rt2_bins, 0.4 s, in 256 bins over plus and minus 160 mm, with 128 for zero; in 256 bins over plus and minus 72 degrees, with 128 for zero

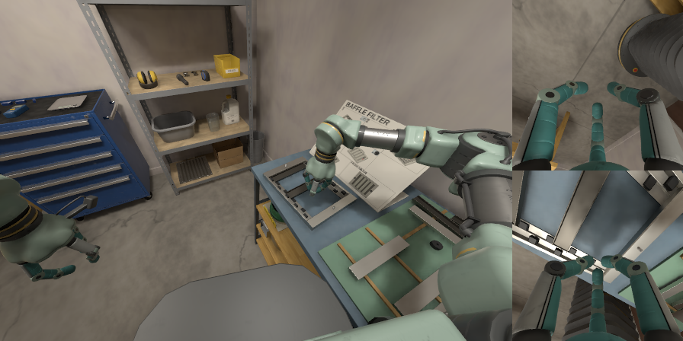R 471 -297 948, -2 0 -100, -92 -40 2, 14, tips 0 -15 146, 13 8 146, -13 8 146. L 332 362 1004, 0 0 -100, -17 -99 0, 34, tips 0 25 147, 22 -12 146, -21 -13 147. Base. Camera 107 -14 1430, 72 -13 -68, -18 -98 0

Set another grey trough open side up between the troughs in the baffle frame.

0 113 111 128 128 128 120 230 128 128 128 128 128 128 128 128 128 128 128 128 128 128 128 194 128 128 128 128 128 128 128 128 128 128 128 128
